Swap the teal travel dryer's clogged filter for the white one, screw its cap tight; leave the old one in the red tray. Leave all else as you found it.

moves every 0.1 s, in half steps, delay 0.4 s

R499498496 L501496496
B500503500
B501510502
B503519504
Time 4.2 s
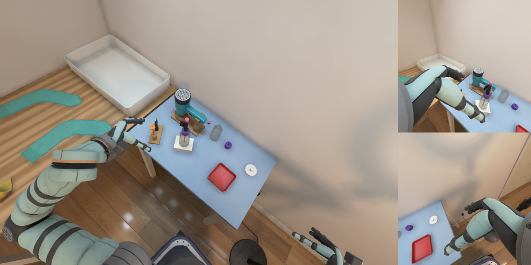C561 R591633251463565566590543508081t513490603i518589604m503590605e630587162 L471616315569568523534497406081t513510603i518411604m503411605e403640258

B504529505
L491504510 B504538507
B505546508
R494496502 B506552509
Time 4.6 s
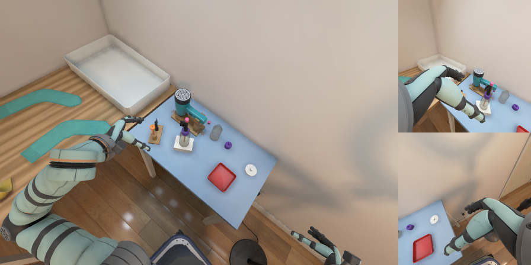C561 R589633254462564567590544508081t513490603i518589604m503590605e627587166 L469616317569568524535498406081t513510603i518411604m503411605e400639260

B507558511
B507562512
B508565512
B508566512
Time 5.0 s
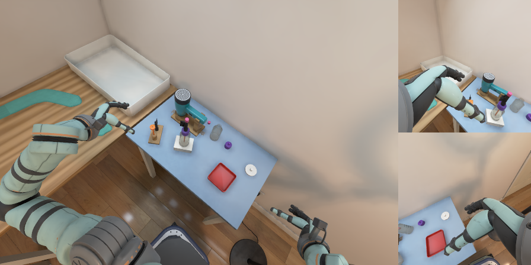C561 R574633273461565565589543510081t513490603i518589604m503590605e615587185 L452616333569568525537497407081t513510603i518411604m503411605e386640273

B507566512
B507564512
B507561511
B507556510
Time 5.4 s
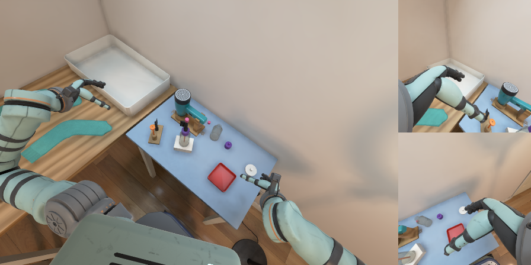C561 R553633298459565564589543514081t513490603i518589604m503590605e597587211 L429617354568568528540497409081t513510603i518411604m503411605e365640292

B506551509
B505544508
B504535506
B504526505
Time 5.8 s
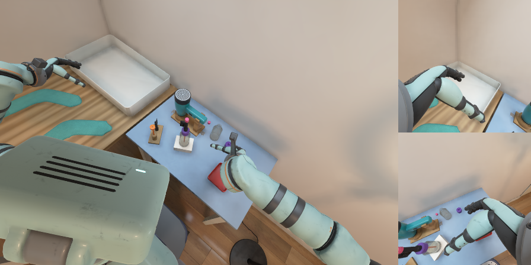C561 R531633321457565562589543517081t513490603i518589604m503590605e579587236 L405617373567568530544497410081t513510603i518411604m503411605e344639308

B503518504
hold
hold
hold
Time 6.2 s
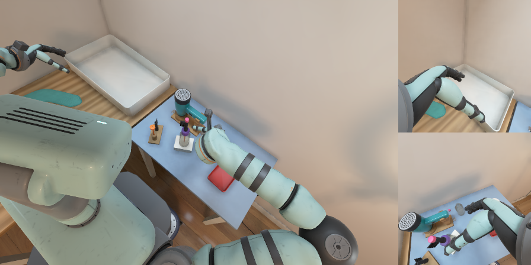C561 R518633335455565561588543518081t513490603i518589604m503590605e568587250 L391617384566568531545497411081t513510603i518411604m503411605e331639318

R501496496
hold
hold
hold
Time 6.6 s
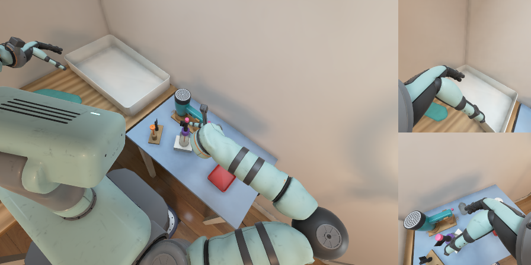C561 R518633336455565561588543519081t513490603i518589604m503590605e567587252 L391616384566568532546497411081t513510603i518411604m503411605e330639319

hold
hold
hold
hold
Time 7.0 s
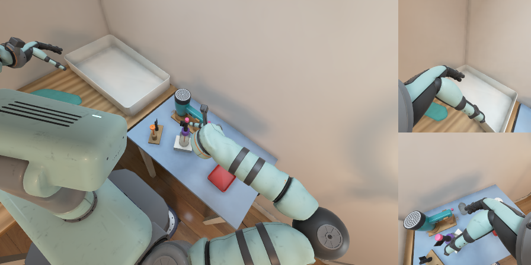C561 R517633337455565561588543519081t513490603i518589604m503590605e567587252 L390617385566568532546497411081t513510603i518411604m503411605e330640319

Rm500497500
Ri498500500m500480498
Ri496500500m501457483
Ri495500500m502453463
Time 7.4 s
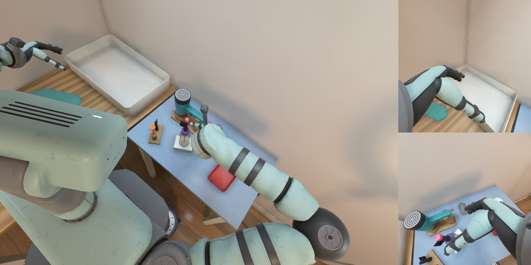C561 R517633336455565561588543519081t513490603i518589604m503590605e567587252 L390616385566568532546497411081t513510603i518411604m503411605e330640319

Rm501469463
Rm501488476
hold
Rm500499495
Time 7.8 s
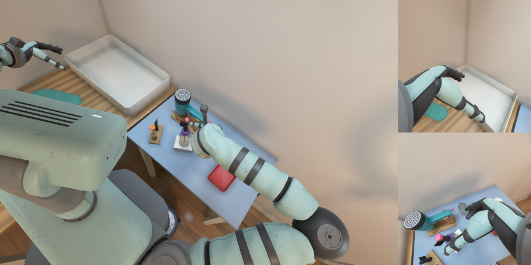C561 R517633336455565561588543519067t513490603i514589604m504549590e567587252 L390617385566568532546497411081t513510603i518411604m503411605e330640319

hold
Lt500502500i500497499m500499500
Lt500508496i500490495m500494497
Lt499514492i500481489m500489494
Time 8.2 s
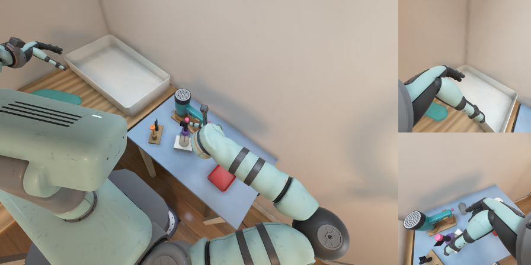C561 R517633336455565561588543519060t513490603i513587604m505537565e567587252 L390617385566568532546497411081t513510603i518411604m503411605e330640319

Lt500517489i500483488m500483489
Lt500514490i500487490m500487491
Lt500509492i500492492m500491492
Lt500504496i500497496m500494495
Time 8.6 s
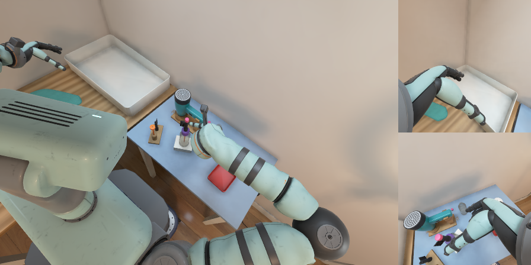C561 R517633336455565561588543519060t513490603i513587604m505537563e567587252 L390616385566568532546497411081t512517600i518404601m503405603e330640319

hold
hold
L501498497
L506502500497504499500
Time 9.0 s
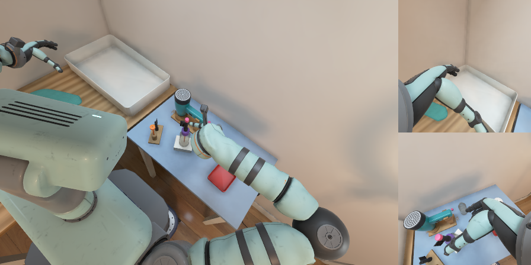C561 R517633336455565561588543519060t513490603i513587604m505537563e567587252 L390616385566568532546497411081t512531590i518390590m503392593e330640319

L515508506497512497500
L525516510495518498500e513522525
L535522515494522496500e521528537
L547526520494528496500e525532542
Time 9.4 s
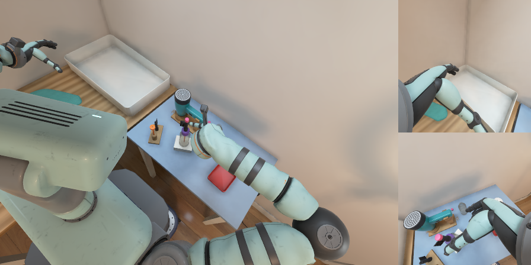C561 R517633336455565561588543519060t513490603i513587604m505537563e567587252 L391617385567568530545496411081t512531589i518390590m503389591e330640319

L558530520492536496500e532532550
L572532519494542496500e539532557
L589532518496548495500e548534564
L602530513496554495500e557532573
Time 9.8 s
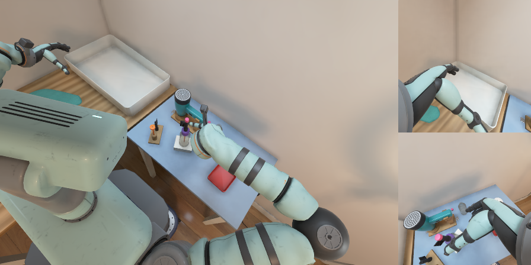C561 R517633336455565561588543519060t513490603i513587604m505537563e567587252 L399623389573567515528491404081t512531589i518390590m503389591e334646326

L615528509501558496500e567526578
L628526502505562496500e574518580
L635520493508564499500e581506582
L640516481513566500500e589496581
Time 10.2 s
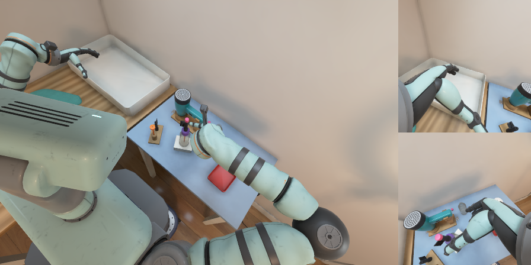C561 R517633336455565561588543519060t513490603i513587604m505537563e567587252 L418630392575565484491486401081t512531589i518390590m503389591e345652341

L641512473517568500500e593486578
L639512467520566502500e595474573
L631512461523562505500e595462567
L619512459527560505500e592452559
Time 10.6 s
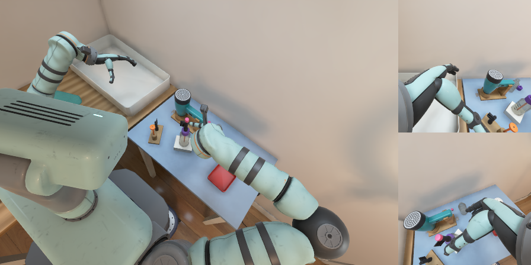C561 R517633336455565561588543519060t513490603i513587604m505537563e566587252 L447636391559566454445491417081t512531589i518390590m503389591e362654359

L607512461530556507500e587442550
L592512466532550508500e582434541
L578514475533546510500e575428533
L563514487534542512500e568426525
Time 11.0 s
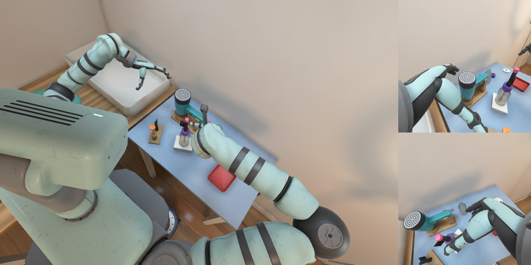C561 R517633336455565561588543519060t513490603i513587604m505537563e566587252 L475640383529577443412499452081t512531589i518390590m503389591e383645374

L550510498536536511500e561424517
L539506508535530509500e550426510
L527504516533526510500e542428505
L517500524530520509500e536434500
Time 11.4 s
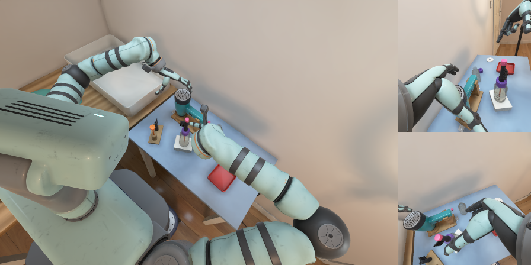C561 R518633336455565561588543519060t513490603i513587604m505537563e566587252 L492645378503591458401498487081t512531589i518390590m503389591e399629382

L510494528528516507500e528442497
L503490528526514508500e521450495
L501488527522510507500e521458495
L500488523516508505500e515468495
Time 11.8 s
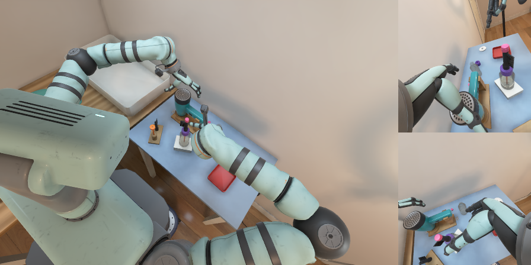C561 R518633336455565561588543519060t513490603i513587604m505537563e566587252 L498647383490598482401491506081t512531589i518390590m503389591e408613383

L499492515511504502500e511478496
L498494507507502502500e508486497
L499494503
hold
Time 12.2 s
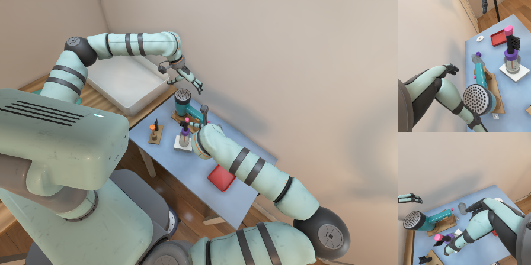C561 R518633336455565561588543519060t513490603i513587604m505537563e566587252 L499645390483599499402484513081t512531589i518390590m503389591e412603382

hold
hold
hold
hold
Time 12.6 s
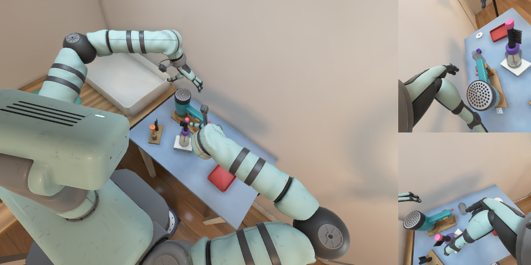C561 R518633336455565561588543519060t513490603i513587604m505537563e566587252 L499645392483598502403482514081t512531589i518390590m503389591e413601381

L499496496
L496494495
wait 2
L499498498
hold
Lt500496504i500505504m500506504
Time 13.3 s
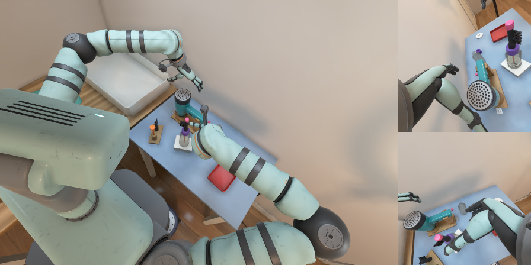C561 R518633336455565561588543519060t513490603i513587604m505537563e566587252 L499644391483598502402482514081t512531589i518390590m503389591e412601381

Lt500490508i500510508m500511508
Lt500489508i500511509m500513509
Lt500491506i500512508m500512508
Lt500494503i500506504m500505503
Lt500496502i500506503m500505503
Lt500496503
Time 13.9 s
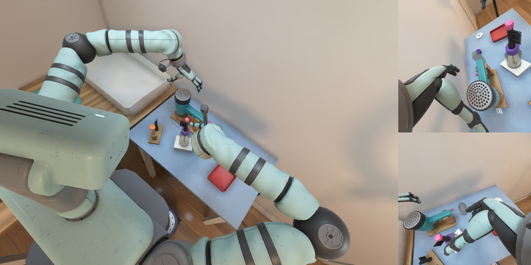C561 R518633336455565561588543519060t513490603i513587604m505537563e566587252 L499644391483598502402482514081t512526594i518396595m503396596e412601381

Lt500499501m500501500
Lt500495501i500509503m500505501
Lt500503498i500500501m500500501
Lt500495502i500499500m500499500
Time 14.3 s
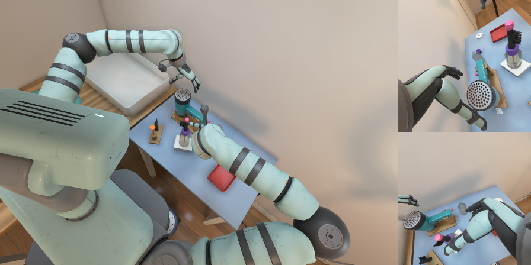C561 R518633336455565561588543519060t513490603i513587604m505537563e566587252 L499644391483598502402482514081t512517599i518406601m503405602e412601381

Lt500486504i500503500m500501500
Lt500499501i500500499m501500500
Lt501503499i500498499m500500501
Lm500499500
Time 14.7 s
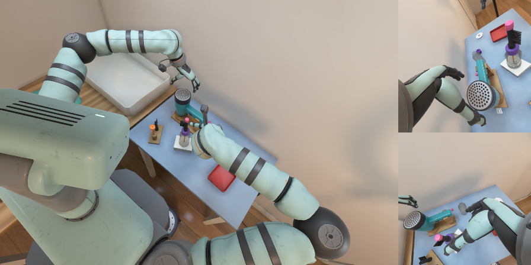C561 R518633336455565561588543519060t513490603i513587604m505537563e566587252 L499644391483598502402482514081t512516600i518409603m503408603e412601381

L499504496500506500500t500503499
L499518496500518500500
L497528499500526500500
L497534499500530500500
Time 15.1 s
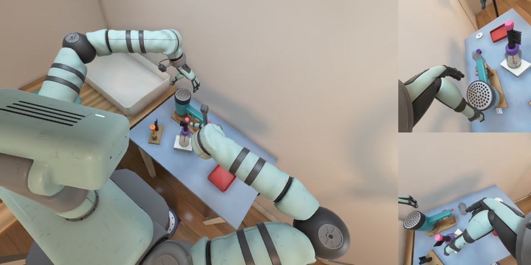C561 R518633336455565561588543519060t513490603i513587604m505537563e566587252 L499644391483598502402482514081t513512602i518409602m504407604e412601381

L499534496502532499500
L499534496502532499500
L499534496500530500500t500495502i500504502m500504502
L497530497500526500500
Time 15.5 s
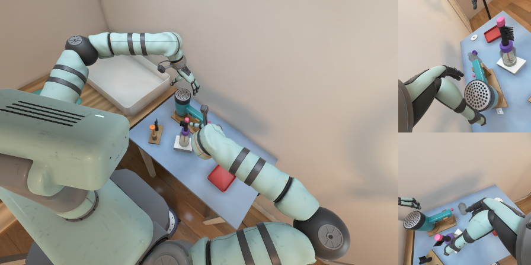C561 R518633336455565561588543519060t513490603i513587604m505537563e566587252 L498649391483598505406482528081t512514602i518407602m504407603e414606382

L497522497500530500500t500495502i500504502m500504502
L497508499500540500500i500503502m500504501
L499500498500542500500t500498501m500506500
L499496496500530500500t500498501i500503501
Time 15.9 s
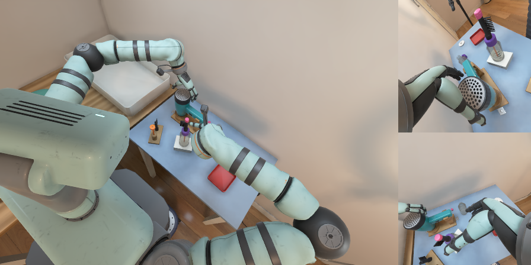C561 R518633336455565561588543519060t513490603i513587604m505537563e566587252 L498658391485598509415483549081t512512602i518409603m504409604e416612382

L499496496500518500500i500503501m500505500
Lt500502499i500499500m500505500
Lm500505500
Lm500505500
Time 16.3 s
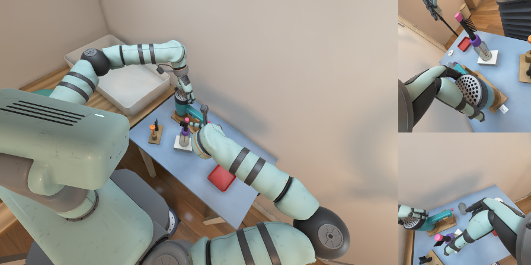C561 R518633336455565561588543519060t513490603i513587604m505537563e566587252 L498660391488599512432483571081t513509604i518413605m504415605e421615382

L497496499500496500500t500487503i500505501m500503500
L497496499500490500500t500474504i500513503m500506500
L499498498502466499500t501463502i500520503m500510500
L500498500502428499500i499517502m500511499
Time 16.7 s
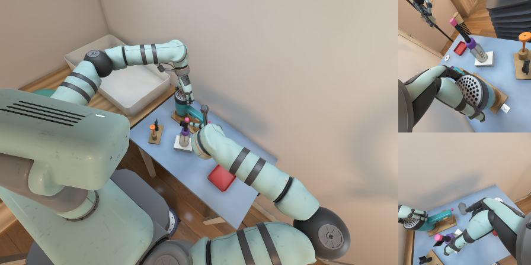C561 R518633336455565561588543519060t513490603i513587604m505537563e566587252 L498660391489599513436483575081t513510603i518414605m504419605e422615381

L501498502500402500500t506466501i498516502m500512500e457472504
L501498504500394500500t511467501m499513499
L501500504499392498500t513467501
L499500503499390498500
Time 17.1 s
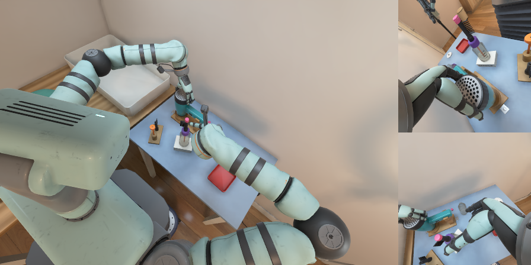C561 R518633336455565561588543519060t513490603i513587604m505537563e566587252 L498660391486598511422482560073t507505604i520419607m504420605e417614382

L498500501499392498500t505467501i498517502m500511500
L497500499499392498500
L499500498500392500500t501467501m501511500
L500500500502392499500
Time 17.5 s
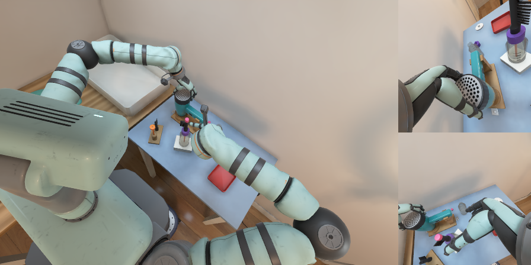C561 R518633336455565561588543519060t513490603i513587604m505537563e566587252 L499660392482598498403482487073t514505605i518418607m503421605e411604382

L498500501502394499500
Re502502499 L497500499500394500500e569460474
L497500499501392502500
L497498497503392501500
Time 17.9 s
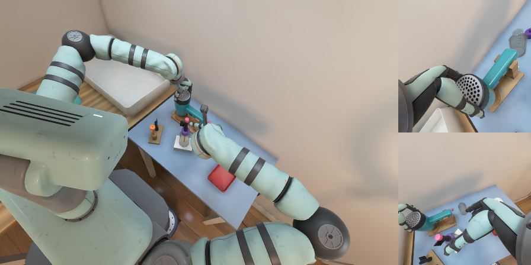C561 R517633336455565561588543519060t513490603i513587604m505537563e566587252 L498659392490598485443482420073t513505605i517419607m502421605e417596379

L497500497503392501500t501482502i500509501m501506500
L497500497501394502500t500499500i500501500m500501500
L497498497501414502500t500501500i500499500m500499500e563490463
L499498498501456502500t501501500i500498500m500499500
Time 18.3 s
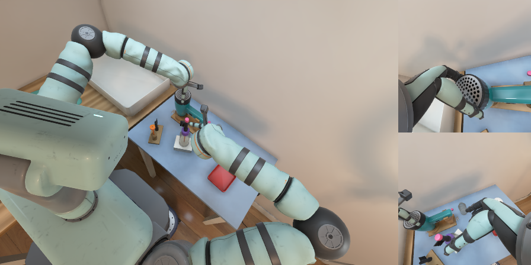C561 R517633336455565561588543519060t513490603i513587604m505537563e566587252 L498659392504598482520482404073t513505605i517419607m502421605e432587373

Lt501501500i500498499m500498500
Lt501501500i500499499m500498500
Lt501507497i500490495m500488498
Lt502508496i500487493m501489498
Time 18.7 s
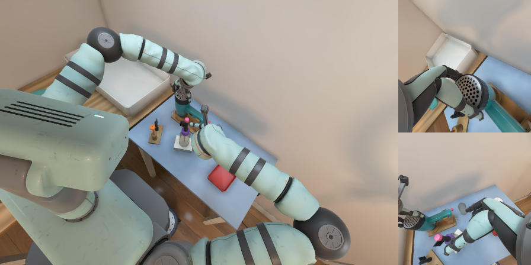C561 R518633336455565561588543519060t513490603i513587604m505537563e566587252 L498659392514598489576482438077t511508604i518417606m502419605e443585367

Lt501506497i500485492
Lt500501499i500494496
L497498499502502499500i500501501
L497498499502508499500t500498501i500505503
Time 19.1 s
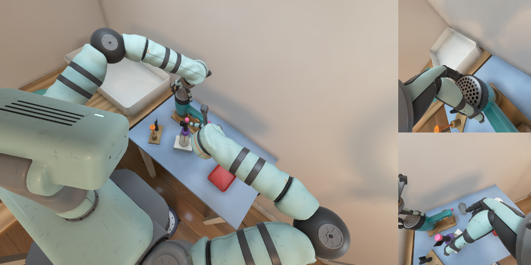C561 R517633336455565561588543519060t513490603i513587604m505537563e566587252 L498659392513598489578483439081t512512603i518413605m502412605e443585366

L497496499500530500500
L499496498498568501500
L500498500500594500500
L500498500499602498500
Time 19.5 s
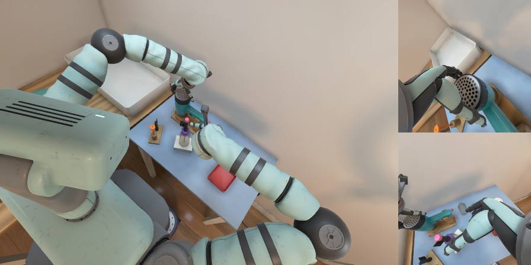C561 R518633336455565561588543519060t513490603i513587604m505537563e566587252 L498660392513599489577483438081t513515601i518404600m503407603e443584367

L501496497499604498500
L501498497500604500500
L501498497500604500500
L501498496499604498500
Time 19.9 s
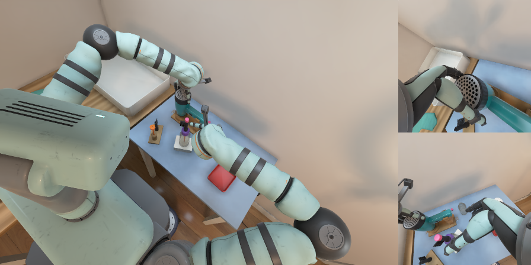C561 R518633336455565561588543519060t513490603i513587604m505537563e566587252 L499660392505599484533483407081t513514601i518407602m503407603e431586373

L499498496497604499500
L499498496498604501500
L499498496497604499500
L499498496499604498500
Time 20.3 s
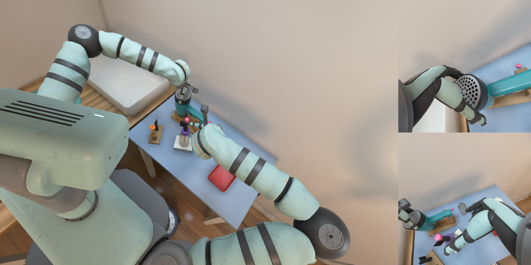C561 R518633336455565561588543519060t513490603i513587604m505537563e566587252 L499659392492598485456483412081t513514601i518407602m503407603e417594379

L498498494499604498500t500496502i500504502m500504502
L498498494498606501500
L498498494500606500500t500496502i500504502m500504502
L498498494500606500500t500496502i500503502m500504501
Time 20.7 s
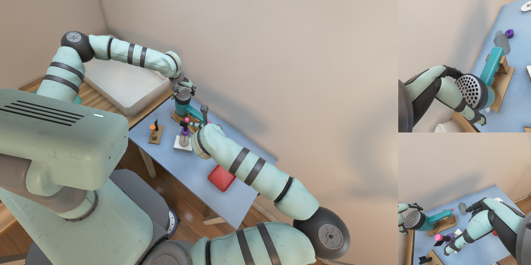C561 R518633336455565561588543519060t513490603i513587604m505537563e566587252 L499659392483598495406482471081t513514601i518407602m503407603e411604382

L497498497500588500500t500496501i500503501m500505500e552518492
L497498497500554500500i500503501
L499496496502524499500t500495501i501500500m500504500
Lt500498500i500498499m500505500
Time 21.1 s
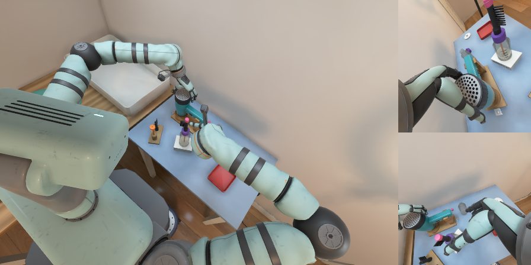C561 R518633336455565561588543519060t513490603i513587604m505537563e566587252 L498659391485598508414483548081t513510603i518411604m503411605e417613382

Lm500505500
L497498499m500505500
L497498499500496500500t499492502i500502501m500501500
L497496499500490500500t500479502i500509502m500504500
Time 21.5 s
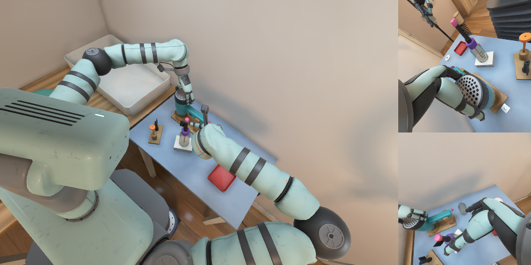C561 R518633336455565561588543519060t513490603i513587604m505537563e566587252 L498659391489599513436483575080t513507604i518414605m503416605e422613381

L499496498500468500500t501467501i500517503m500508500
L500498500501428502500t502465500i500519503m500512500
L502498499500402500500t501467499i499518502m500514500
L503498501500396500500t502467499i499519502
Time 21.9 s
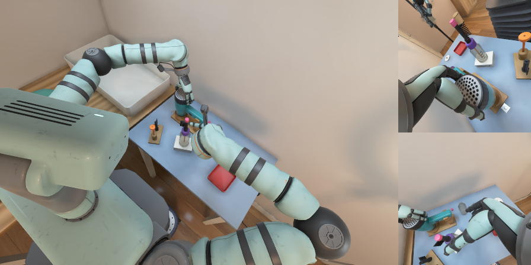C561 R518633336455565561588543519060t513490603i513587604m505537563e566587252 L498660391489599513435483574077t513507604i517415606m503419605e421613381

L501498502500394500500e478454497
L499498503500392500500i499516502
L498498501500394500500
L498498501500394500500
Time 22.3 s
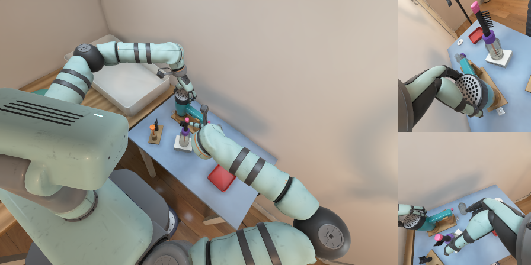C561 R517633336455565561588543519060t513490603i513587604m505537563e566587252 L498659391483598505405482527073t512504605i518418606m503419605e413608382

L498498501500392500500
L499498503500392500500
L498498501500394500500
L496498499500394500500e567464473
